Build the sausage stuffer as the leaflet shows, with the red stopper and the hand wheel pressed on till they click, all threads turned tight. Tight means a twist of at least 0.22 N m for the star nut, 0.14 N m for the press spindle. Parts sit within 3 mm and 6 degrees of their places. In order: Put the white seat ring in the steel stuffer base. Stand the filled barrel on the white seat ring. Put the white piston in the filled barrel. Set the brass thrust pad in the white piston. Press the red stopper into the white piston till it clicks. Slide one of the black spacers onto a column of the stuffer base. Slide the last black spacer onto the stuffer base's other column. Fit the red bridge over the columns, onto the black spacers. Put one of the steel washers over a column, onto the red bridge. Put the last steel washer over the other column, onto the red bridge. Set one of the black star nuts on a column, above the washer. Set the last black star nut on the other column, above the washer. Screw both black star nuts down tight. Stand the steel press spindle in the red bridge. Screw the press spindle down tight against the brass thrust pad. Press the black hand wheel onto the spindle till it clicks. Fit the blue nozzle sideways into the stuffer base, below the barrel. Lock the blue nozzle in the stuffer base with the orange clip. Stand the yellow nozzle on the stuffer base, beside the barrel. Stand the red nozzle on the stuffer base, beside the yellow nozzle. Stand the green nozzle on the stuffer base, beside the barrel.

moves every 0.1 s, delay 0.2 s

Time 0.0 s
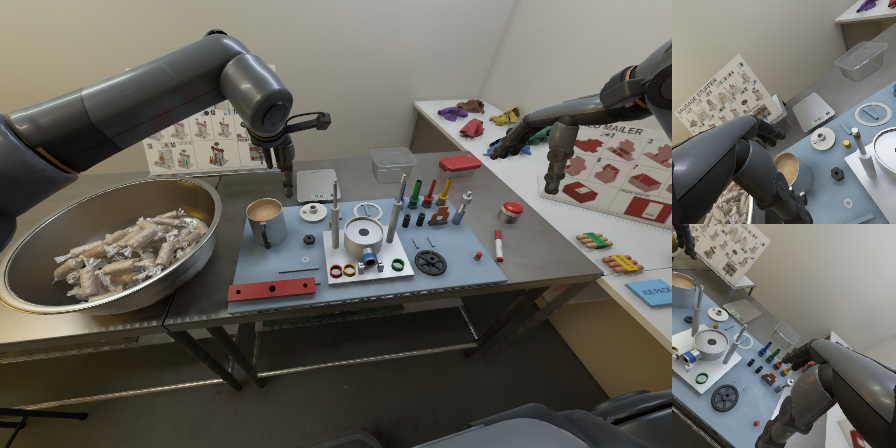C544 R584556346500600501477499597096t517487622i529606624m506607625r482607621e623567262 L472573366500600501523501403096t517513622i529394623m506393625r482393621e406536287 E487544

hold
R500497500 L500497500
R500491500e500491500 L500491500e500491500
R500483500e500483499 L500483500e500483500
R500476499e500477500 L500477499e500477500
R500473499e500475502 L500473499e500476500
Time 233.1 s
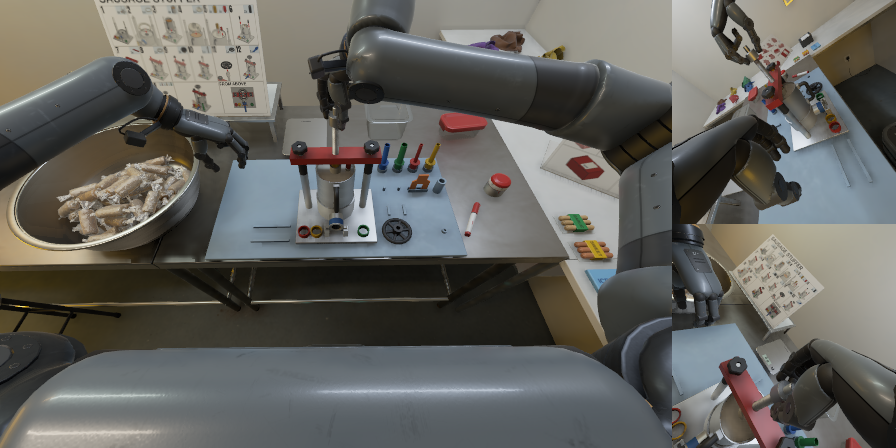C558 R499577363501600501447500585029t514523624i526570625m506567624r487540561e592543305 L434603357500600501405500468042t517483623i526423624m506424624r487459566e378552270 E500558

R500499501499446500500m500502501r500500503 L499501501
R500499501499446500500t501507500i500496500m500496500r500500502
R500500500499444500500t501506500 L501500500
R500500499500443500500t500505500i500496500m500495500
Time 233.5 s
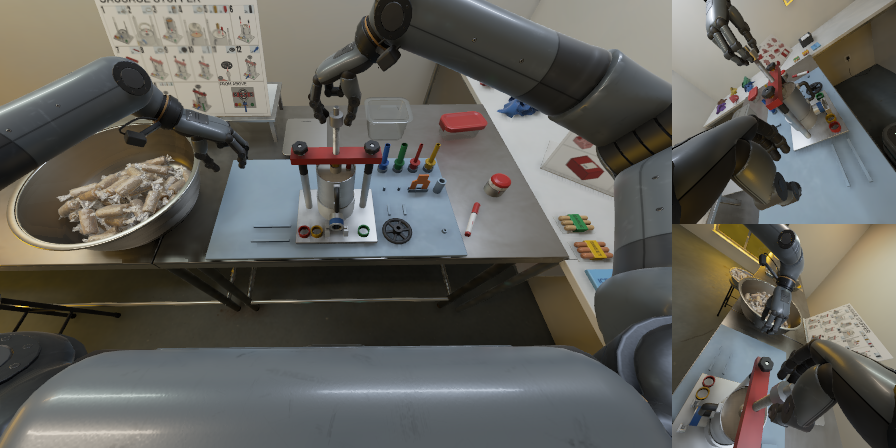C558 R499577363501600501401501512033t516522624i526572624m506572625r487540566e590546307 L434603357500600501405500468042t517483623i526423624m506424624r487459566e378552270 E500558

R499499499500444499500t500499500i500496500m500496500e450495519
R498499499500464499500i500496500m500496500
R498500500500507499500i500496500m500495500
R500501499500542499500i500496500m500495500 L500500499
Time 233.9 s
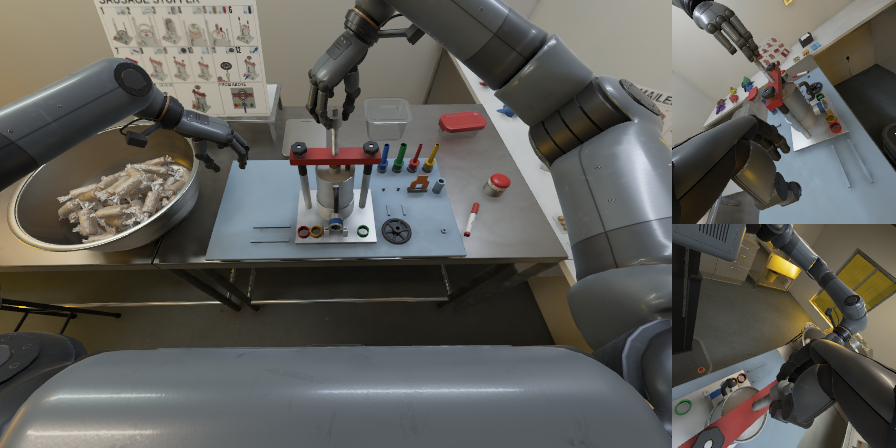C558 R499578363500600502417501444027t517523624i525566625m506566624r487540566e574546313 L434604357500600501405500468042t517483623i526423624m506424624r487459566e378552270 E500558

R503500498500555500500i500496500m500495500e547498481
R503500498501556500500i500501500m500495500
R501500500501554500500t501505499i500498499m500498499 L500499499
R500502501501553501500t501511498i500495498m500494497r500500499
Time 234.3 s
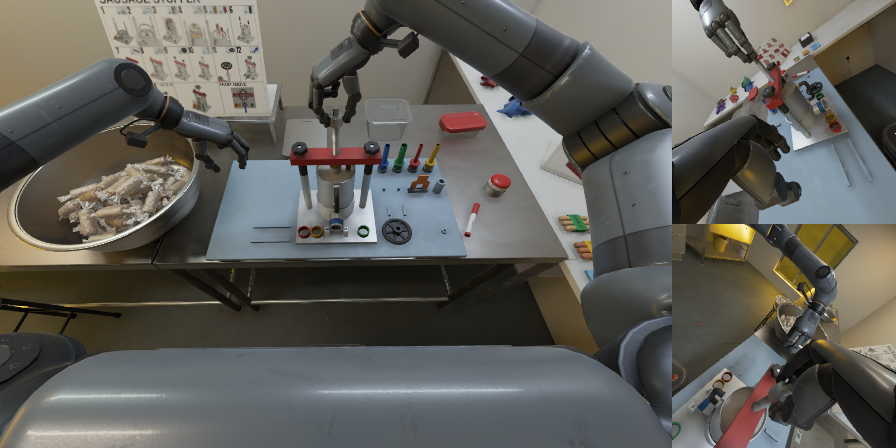C558 R498577363501600501400501509025t516523624i525564625m506564626r487540566e589545307 L434603357500600501405500468042t517483623i526423624m506424624r487459566e378552270 E500558

R501502501501552501500t502518496i499491498m500491496r500500497e511501493 L500501501
R502501500501552500500t502520495i499491498m500490496
R502501500501554500500r500500497
R501501500502552500500m500489495r500500497
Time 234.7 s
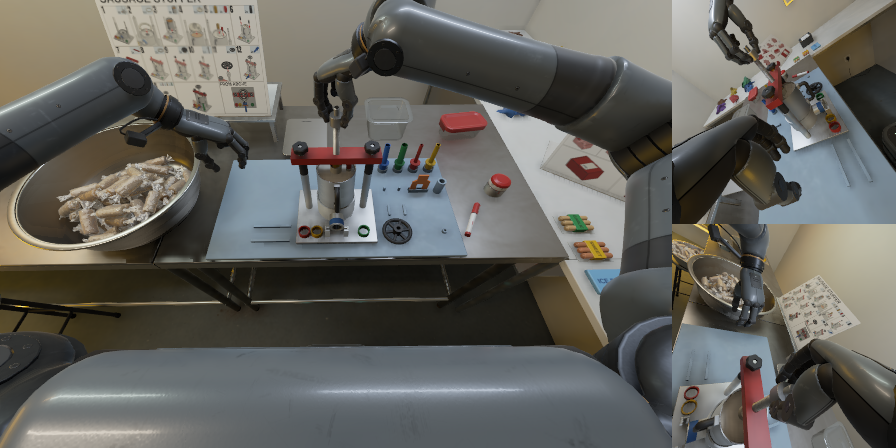C558 R499577363501600501434500575021t517526623i525563625m506564625r487540564e595544304 L434604357500600501405500468042t517483623i526423624m506424624r487459566e378552270 E500558

R501501500502534500500t501517495i499490497r500500497
Rr500500497
hold
R501500500i499491497r500501497
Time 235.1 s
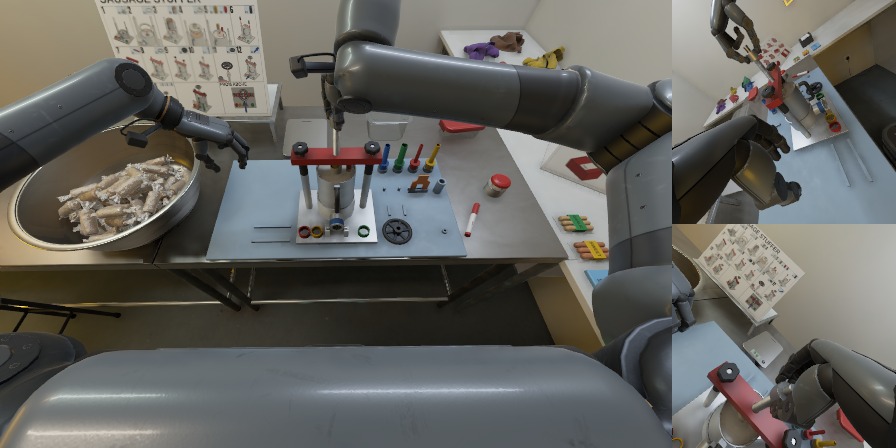C558 R499577363500600502478498598021t516526623i525563625m506564625r487540560e590544307 L434604357500600501405500468042t517483623i526423624m506424624r487459566e379552270 E500558

R501500500500504499500t502513497i499493498m500492497r500501498 L500499499
R501500500500523500500t501505499i500498499m500497499r500500501
R501500499500537500500t500499500i500501500m500501500
R501500499500509499500i500501500m500501500
